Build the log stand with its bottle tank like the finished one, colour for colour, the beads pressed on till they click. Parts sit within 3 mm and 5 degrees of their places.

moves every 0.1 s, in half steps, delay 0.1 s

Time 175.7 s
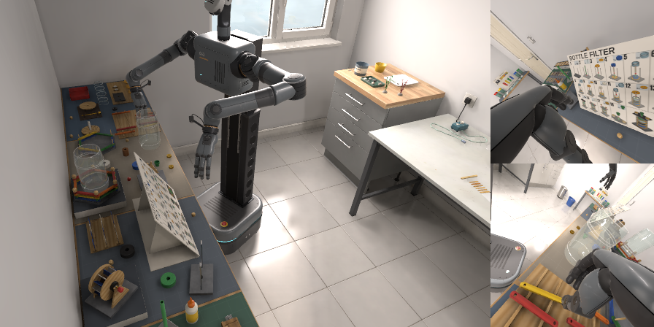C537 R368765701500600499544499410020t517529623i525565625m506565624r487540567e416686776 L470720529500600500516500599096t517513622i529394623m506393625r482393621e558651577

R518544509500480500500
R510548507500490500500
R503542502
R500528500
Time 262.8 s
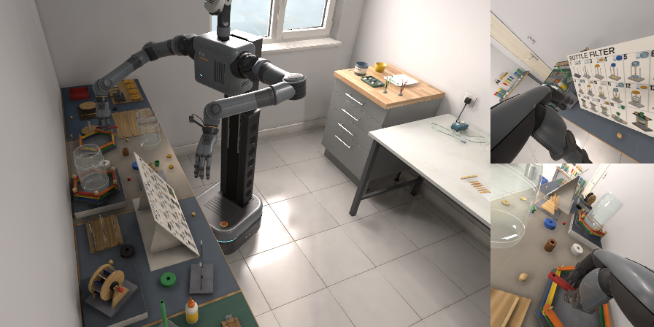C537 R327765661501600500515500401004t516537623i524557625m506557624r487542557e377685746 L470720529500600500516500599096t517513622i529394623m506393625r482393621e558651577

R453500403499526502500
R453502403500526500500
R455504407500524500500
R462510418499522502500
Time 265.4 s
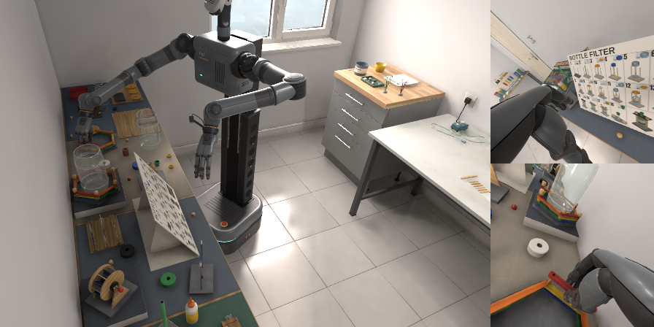C537 R312771631501600501488501401004t517536623i524557625m506557624r487542557e372696715 L470720529500600500516500599096t517513622i529394623m506393625r482393621e558651577

hold
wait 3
R499500502
R498500503
hold
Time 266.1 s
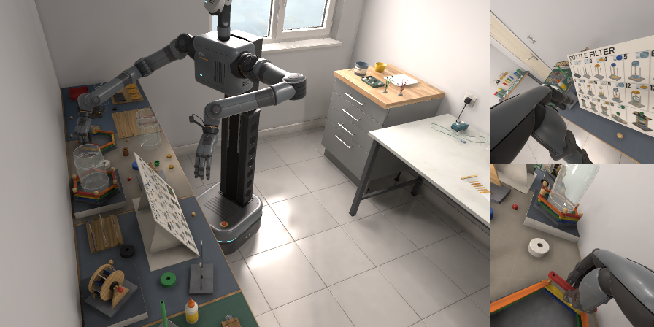C537 R312771631501600501489501401004t517536623i524557625m506557624r487542557e372696714 L470720529500600500516500599096t517513622i529394623m506393625r482393621e558651577

hold
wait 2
R500502500
R500506500497498501500
R500508500
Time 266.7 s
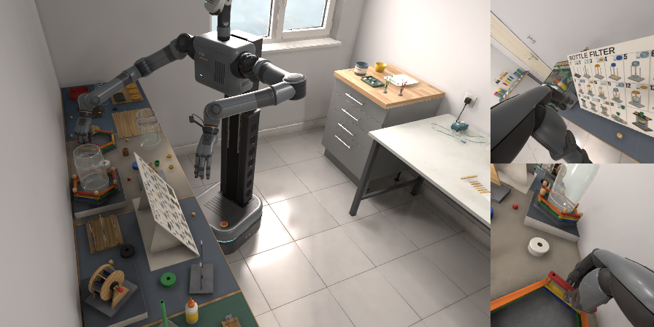C537 R311771631501600501489501401004t517536623i524557625m506557624r487542557e372696714 L470720529500600500516500599096t517513622i529394623m506393625r482393621e558651577

R500510500500500500500
R500510500
R502510501
R502510501
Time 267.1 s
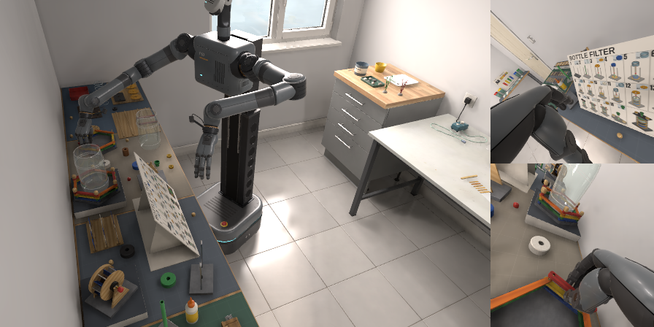C537 R311773631501600500489500401004t517536623i524558625m506557624r487542557e372697713 L470720529500600500516500599096t517513622i529394623m506393625r482393621e558651577

R500510500
R500510500
R500506500
Rt505534483
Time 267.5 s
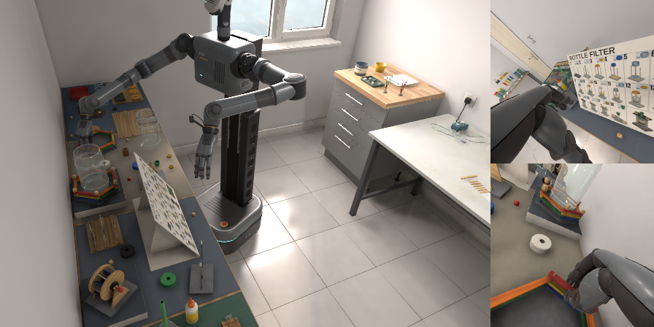C537 R311775631501600500489500401004t517536623i524558625m506557624r487542557e372698712 L470720529500600500516500599096t517513622i529394623m506393625r482393621e558651577

hold
R502500501
hold
hold
Rt502518493i499489496m500491495
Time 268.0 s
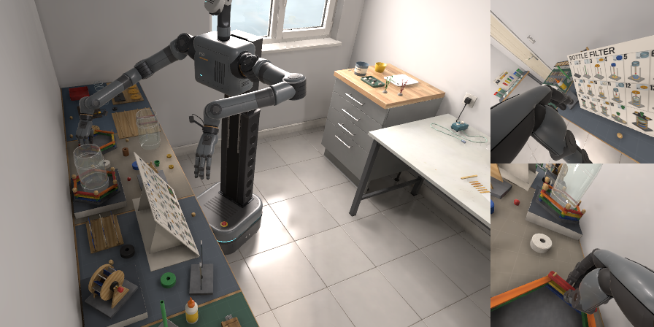C537 R311776631501600500489500401005t516536623i524558625m506557624r487542557e372698712 L470720529500600500516500599096t517513622i529394623m506393625r482393621e558651577

Rt500499500i500499500m500499500
Ri500501500m500501500
Rt500499500i500501500m500501500
Rt500499500i500502500m500502500
Rt500498500i500502500m500502500
R500500500t500494500i501506499m500506499r500499504
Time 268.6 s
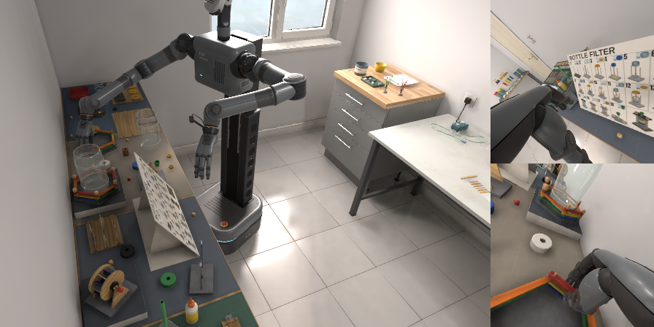C537 R311776631501600500489500401010t516534623i525560625m506559625r487542557e372698712 L470720529500600500516500599096t517513622i529394623m506393625r482393621e558651577

Rt500495500r500499505
Ri500503500r500499505
Rr500499505
Rr500499505
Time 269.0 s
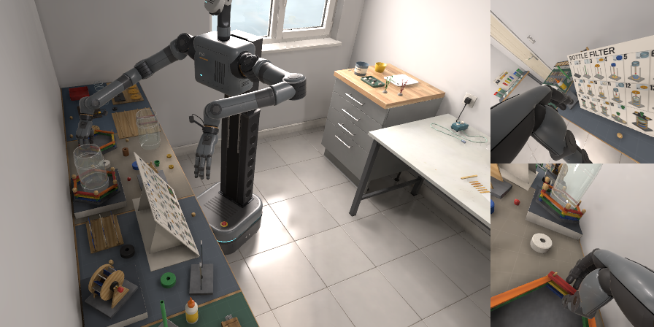C537 R311776631501600500489500401020t516529623i525566624m506565624r487541562e372698712 L470720529500600500516500599096t517513622i529394623m506393625r482393621e558651577

Rm500500501
R500490500
R500474500
R509460513500498500500e492478538
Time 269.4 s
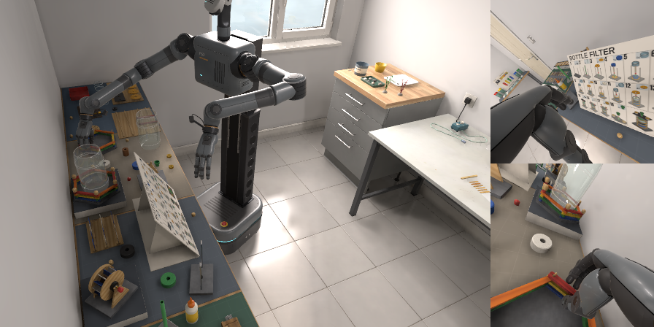C537 R311775631501600500489500401021t516528623i525565625m506565625r487540566e372698713 L470720529500600500516500599096t517513622i529394623m506393625r482393621e558651577

R523448534500494500500
R541456558500490500500
R555478574500486500500
R563496583500484500500
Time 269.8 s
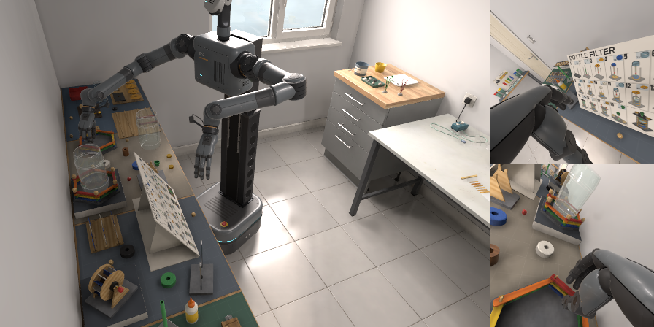C537 R316766638500600501493501400021t516528623i525565625m506565625r487540566e372693726 L470720529500600500516500599096t517513622i529394623m506393625r482393621e558651577

R563500586498484499500
R563502586498484499500
R563502586500484500500
R563502586501484498500e528446568
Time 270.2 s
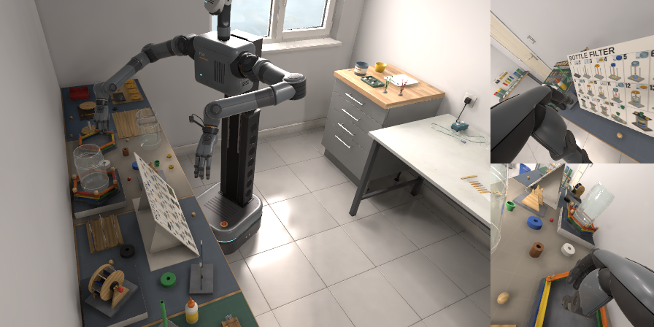C537 R330765657500600500505500400021t516528623i525565625m506565625r487540566e377686746 L469720529500600500516500599096t517513622i529394623m506393625r482393621e558651577

R562502588501484498500
R562500585500484500500
R563502586500484500500
R563502586501484498500
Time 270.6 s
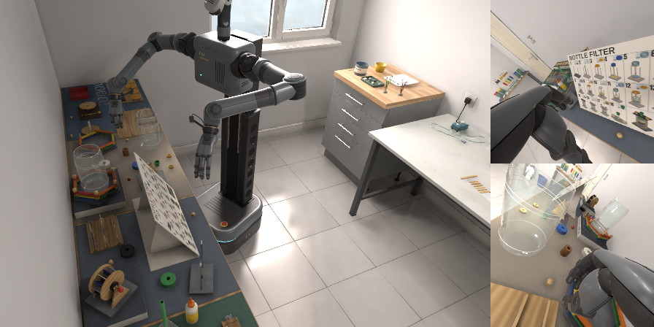C537 R344765675499600500516500401021t516528623i525565625m506565625r487540566e384674760 L470720529500600500516500599096t517513622i529394623m506393625r482393621e558651577

R562502585501484498500
R562502588501484498500e552470545
R564502589501484498500e559476545
R560508584500484500500e561484542
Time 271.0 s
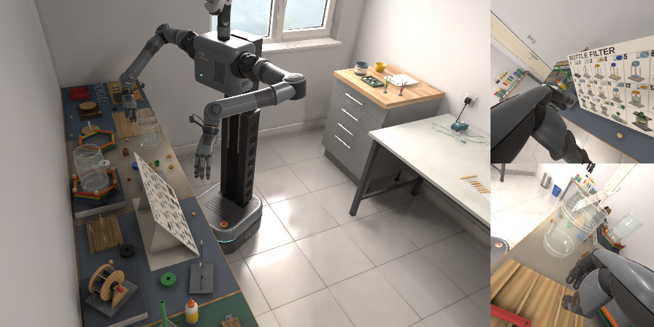C537 R357765694500600500528500404021t516528623i525565625m506565625r487540566e395666771 L470720529500600500516500599096t517513622i529394623m506393625r482393621e558651577

R554516578500486500500e558500532
R542528560503490499500e553524525
R524544537503494499500e530538510
R511552516
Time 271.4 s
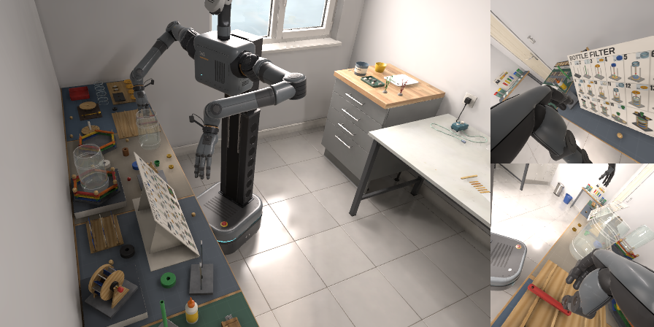C537 R369768710499600499537500407021t516528623i525565625m506565625r487540566e408666778 L470720530500600500516500599096t517513622i529394623m506393625r482393621e558650577

R502544504
R500530500
hold
hold
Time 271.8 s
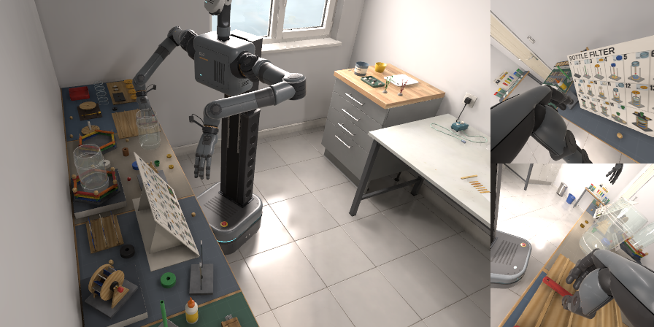C537 R370778712500600500539500408021t516528623i525565625m506565625r487540566e408672778 L469720529500600500516500599096t517513622i529394623m506393625r482393621e558651577

hold
R500500500
R498502499
R499506497
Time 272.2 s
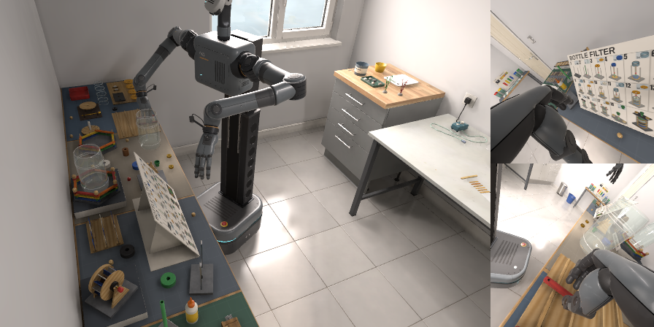C537 R371778712500600500538500408021t516528623i525565625m506565625r487540566e408672778 L470720529500600500516500599096t517513622i529394623m506393625r482393621e558651577

R502510497
R503510499
R500510500
R500510500500502500500
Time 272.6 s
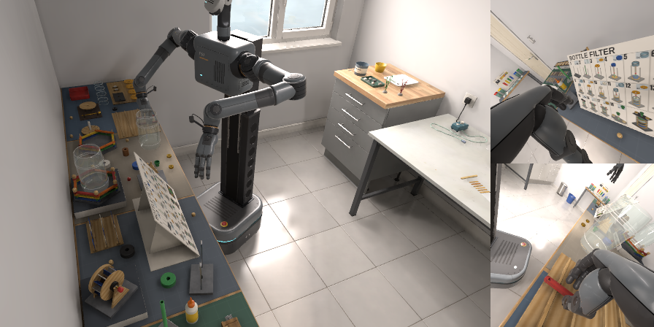C537 R371779712500600500538500408021t516528623i525565625m506565625r487540566e408674777 L470720529500600500516500599096t517513622i529394623m506393625r482393621e558651577

R500512500
R500512500
R500510500
R500510500
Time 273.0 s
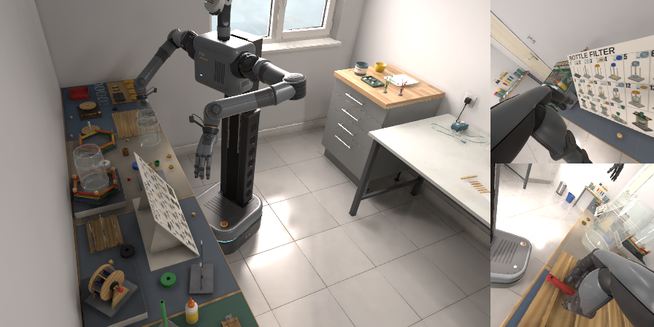C537 R371782712500600500538500407021t516528623i525565625m506565625r487540566e408676777 L470720529500600500516500599096t517513622i529394623m506393625r482393621e558651577

R500510500
R500500500
hold
hold
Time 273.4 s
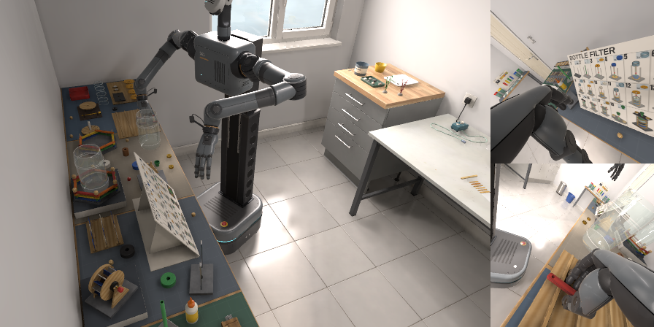C537 R371783712500600500538500407020t516528623i525565625m506565625r487540566e408677776 L470720529500600500516500599096t517513622i529394623m506393625r482393621e558651577

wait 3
Ri500499500m500499500
Rt501504501i500495500m500494500
hold
Rt500505500i499494500m500494500
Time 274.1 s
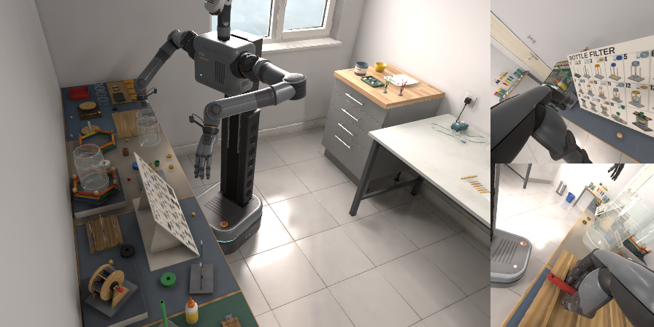C537 R371783712500600500538500407018t516529623i525564625m506563625r487540566e408676776 L470720529500600500516500599096t517513622i529394623m506393625r482393621e558651577

Rt500506500i499494500m500494500
Rt500506500i499494500m500494500
Rt500501499m500499499
Rt502516494i499492497m500492496r500500499
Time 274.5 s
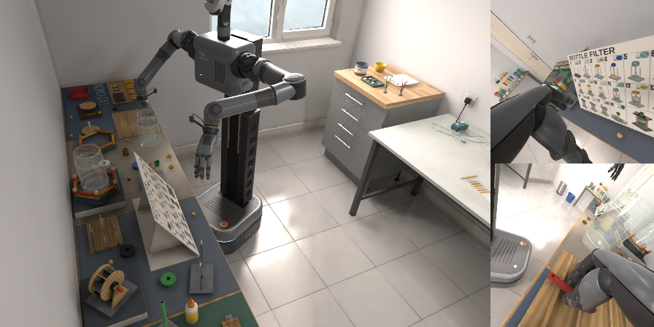C537 R371783712500600500538500407008t517533625i524558625m506557626r487540566e408676777 L470720529500600500516500599096t517513622i529394623m506393625r482393621e558651577

Rt504530486i499486493m500486492r500500497
Rt506539480i499481490m500482489
Rt505537482r500500497
Rr500500497
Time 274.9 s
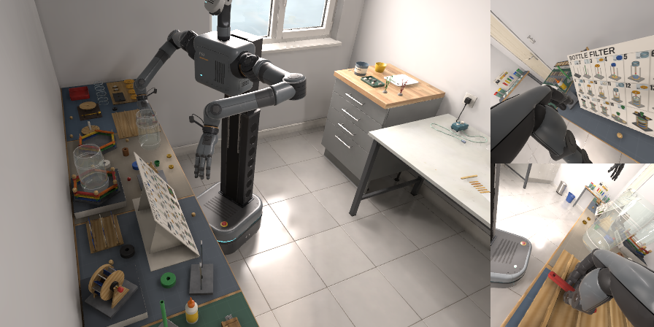C537 R371783712500600500538500407005t517536623i524557625m506556625r487540564e408676776 L470720529500600500516500599096t517513622i529394623m506393625r482393621e558651577

Rm500482490r500500497
Rr500500497
hold
Rr500501497
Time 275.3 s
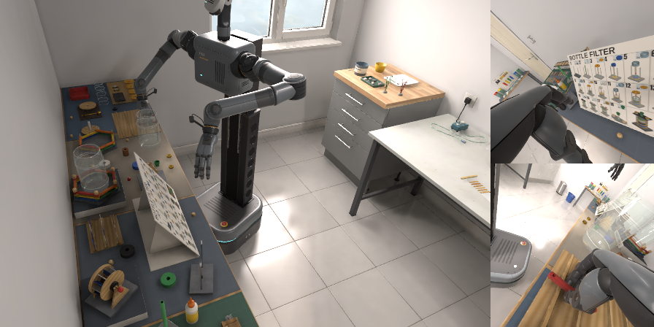C537 R371783712500600500538500407004t516535623i524556625m506556625r487540560e408676776 L470720529500600500516500599096t517513622i529394623m506393625r482393621e558651577

hold
hold
Rr500501499
R500496500
R500482500
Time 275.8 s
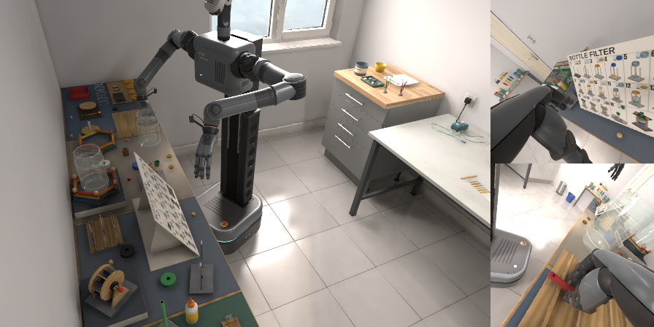C537 R371783712500600500538500407004t516535623i524556625m506556625r487541557e408676776 L470720529500600500516500599096t517513622i529394623m506393625r482393621e558651577

R498462499
R495436497500504500500
R490422493500512500500
R481436485498522499500e525482514
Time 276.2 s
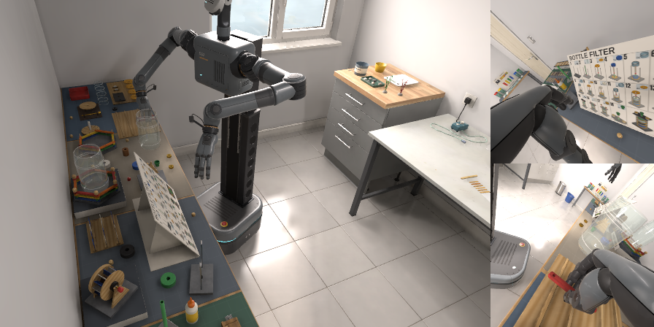C537 R370775711500600500536500407004t516536623i524557625m506556625r487542557e409671778 L470720529500600500516500599096t517513622i529394623m506393625r482393621e558651577

R468462479498532499500e531522508
R462484478500538500500e522532502
R462496478500538500500e504518498
R463500476500536500500e493508496
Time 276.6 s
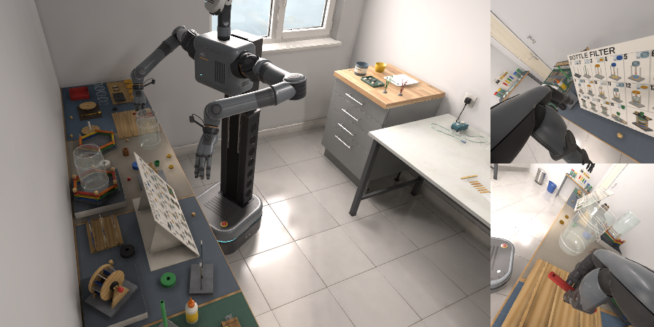C537 R364765708500600500515500401004t516536623i524556625m506556625r487542557e414672780 L470720529500600500516500599096t517513622i529394623m506393625r482393621e558651577

R463500476500538500500e489502495
R463498476499538502500e488496497
R463498476499536502500e486498496
R463498476499536502500e490510493
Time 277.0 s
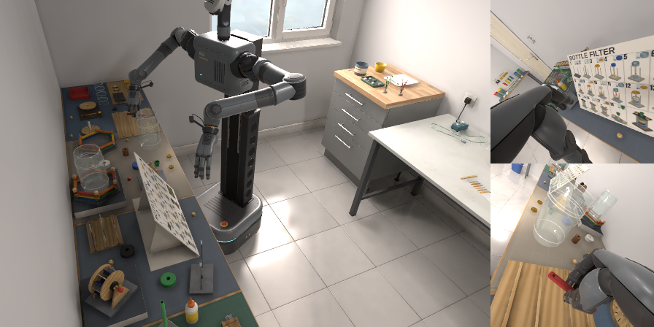C537 R356765702500600500487500401004t516536623i524556625m506556625r487542557e412673779 L470720529500600500516500599096t517513622i529394623m506393625r482393621e558651577

R463500476500538500500e497524493
R465500477500538500500e510546492
R465500477499538502500
R464500479499538502500
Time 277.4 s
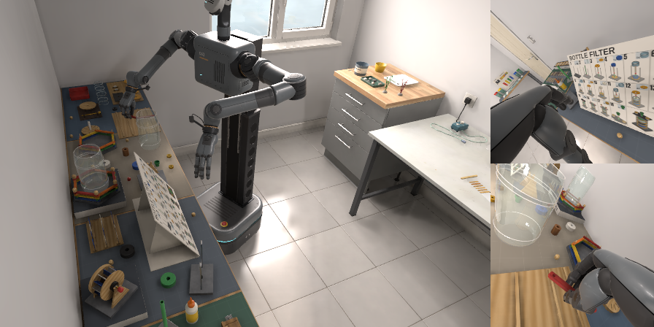C537 R348765697500600501460501408004t516536623i524556625m506556625r487542557e411678777 L470720529500600500516500599096t517513622i529394623m506393625r482393621e558651577

R464500479500538500500
R464500479500538500500
R465500477500538500500
R465500477502536501500
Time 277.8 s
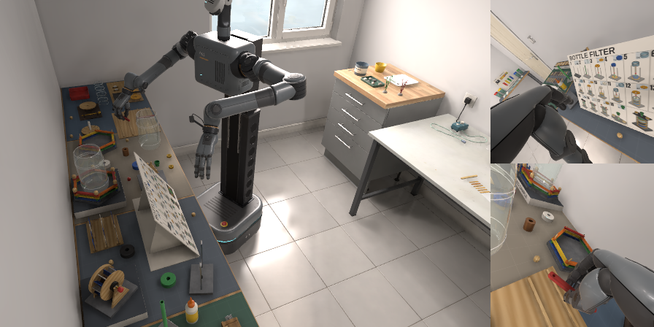C537 R340765692500600500436500423004t516536623i524556625m506556625r487542557e414693772 L470720529500600500516500599096t517513622i529394623m506393625r482393621e558651577

R464500479501536503500
R464500479499538502500
R465502477500538500500
R463500476500536500500
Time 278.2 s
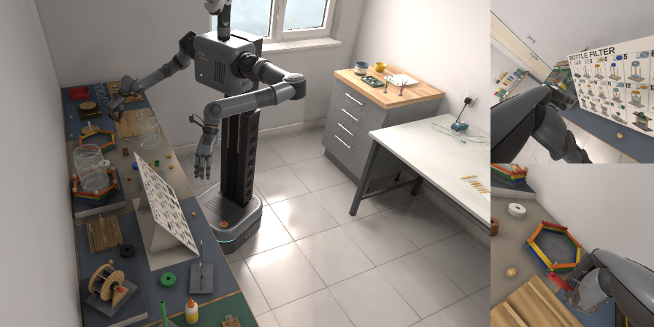C537 R332765687500600500417500444004t516536623i524556625m506556625r487542557e415706763 L470720529500600500516500599096t517513622i529394623m506393625r482393621e558651577

R463500476502536501500t507536481r500501499
R463500476502538501500
R465500477500538500500
R465498477499536502500
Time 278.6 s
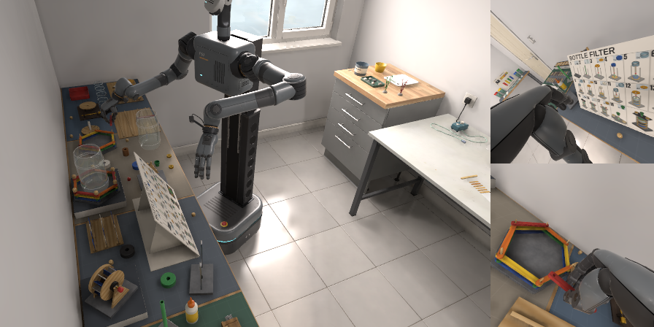C537 R324765682501600501405501469004t517536623i524557625m506556625r486543556e412715751 L470720529500600500516500599096t517513622i529394623m506393625r482393621e558651577

R464500479502536501500
R464500479502536501500
R463500476500538500500
R463500476500536500500
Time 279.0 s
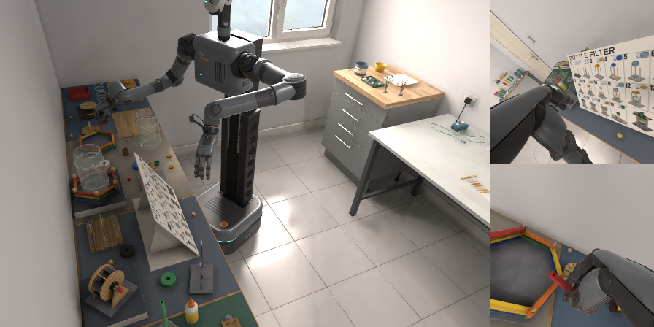C537 R315765677500600501400500497004t517536623i524557625m506556625r486543556e407721738 L470720529500600500516500599096t517513622i529394623m506393625r482393621e558651577

R465500477500536500500
R465500477502538501500
R465500477502538501500
R463498476500536500500
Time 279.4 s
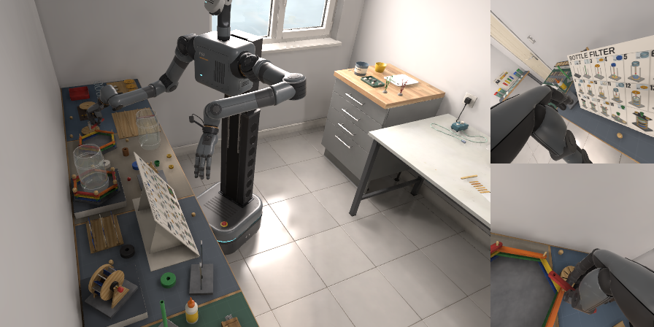C537 R307766672501600501403501525004t517536623i524557625m506556625r486543556e400722724 L470720529500600500516500599096t517513622i529394623m506393625r482393621e558651577

R463500476499536502500t505535482
R466502478500534500500
R470504480502532501500
R480510487502522501500
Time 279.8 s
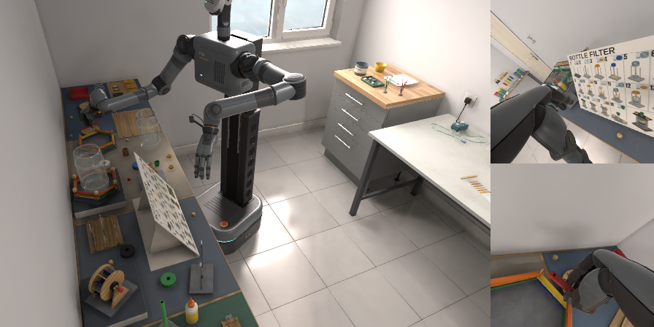C537 R299766667501600501413501550004t517536623i524557625m506556625r486543556e393719709 L470720529500600500516500599096t517513622i529394623m506393625r482393621e558651577

R490516493500512500500
R497512498
hold
hold
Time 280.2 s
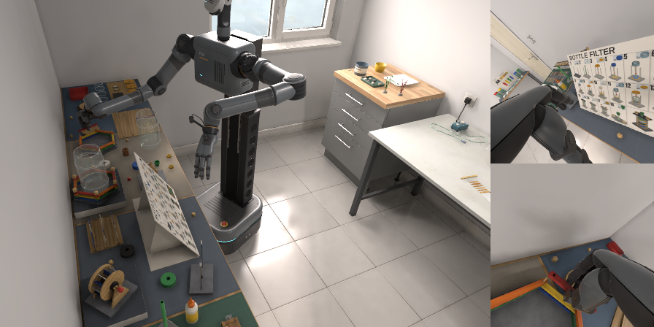C537 R296768665501600501420500560004t517536623i524557625m506556625r486543556e390717702 L470720529500600500516500599096t517513622i529394623m506393625r482393621e558651577

R500502500
R498504499
R498506496502498501500
R496508495
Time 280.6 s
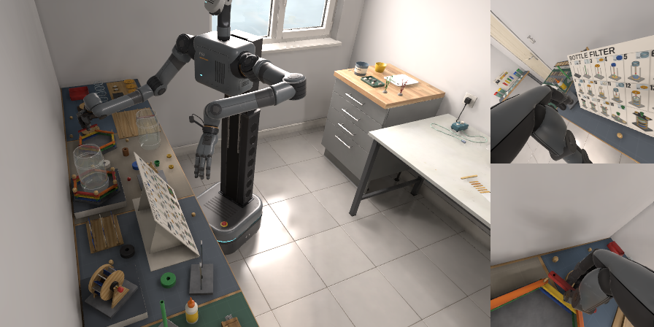C537 R296769665501600501420500559004t517536623i524557625m506556625r486543556e390717702 L470720529500600500516500599096t517513622i529394623m506393625r482393621e558651577

R496508495500498500500
hold
hold
hold
hold
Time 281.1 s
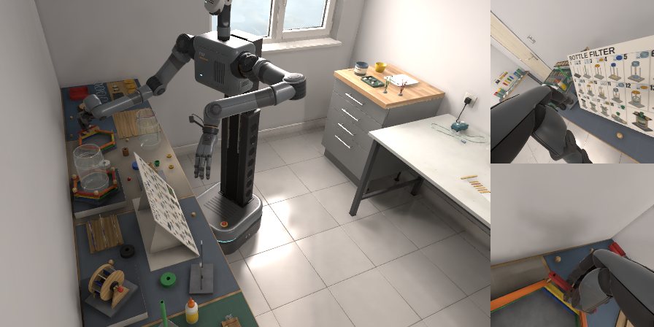C537 R295770664501600501419500558004t517536623i524557625m506556625r486543556e389716701 L470720529500600500516500599096t517513622i529394623m506393625r482393621e558651577

hold
R501504498
R501506498
R501508498
R500510500502500501500
R500510500
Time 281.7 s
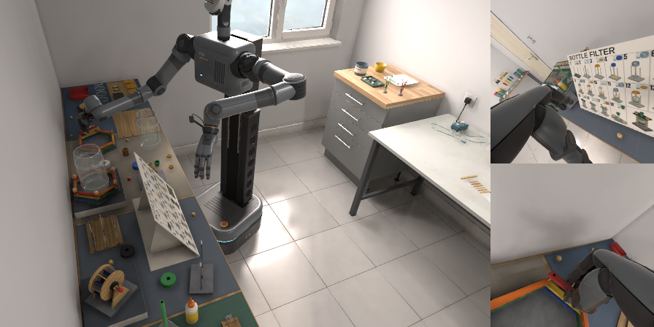C537 R296771664501600501419500558004t517536623i524557625m506556625r486543556e389716700 L470720529500600500516500599096t517513622i529394623m506393625r482393621e558651577

R500512500
R500510500
R500510500
R500510500
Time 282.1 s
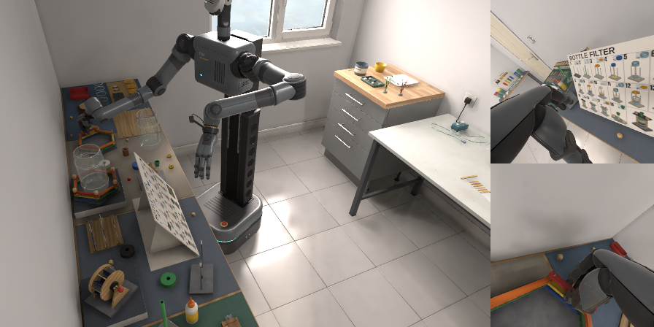C537 R296774664500600502419499558004t517536623i524557625m506556625r486543556e390716700 L470720529500600500516500599096t517513622i529394623m506393625r482393621e558651577

R500508500
R500504500
hold
hold
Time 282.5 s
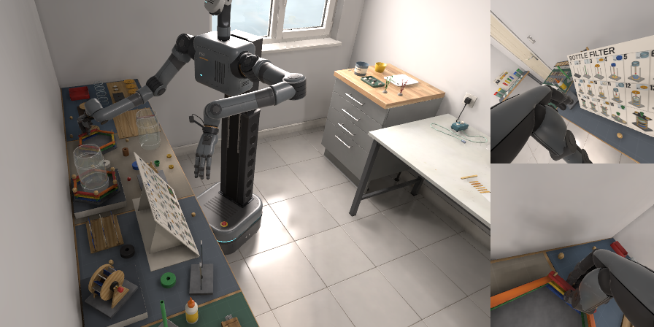C537 R296775664500600502419499558004t517536623i524557625m506556625r486543556e390716699 L470720529500600500516500599096t517513622i529394623m506393625r482393621e558651577

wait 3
R501502498
hold
hold
Rt504527488i499484493m500485492
Rt501509497i500494498m500495498
Rt500499500i500501500m500501500
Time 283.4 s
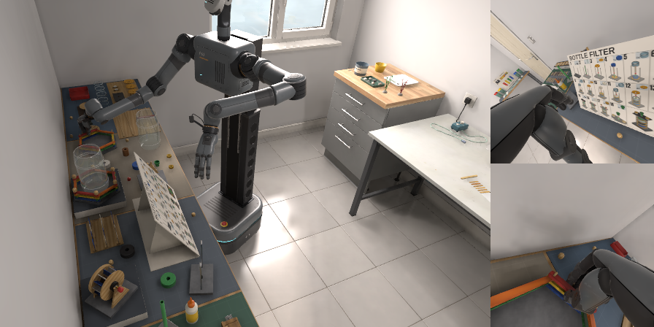C537 R296775664500600502419499558004t517536623i524557625m506556625r486543556e390716699 L470720530500600500516500599096t517513622i529394623m506393625r482393621e558651577

Rt500499500i500501500m500501500
Rt500499500i500501500m500501500
R500500500t500498500i500502500m500502500
Rt500495499i500505499m500506499r500499502
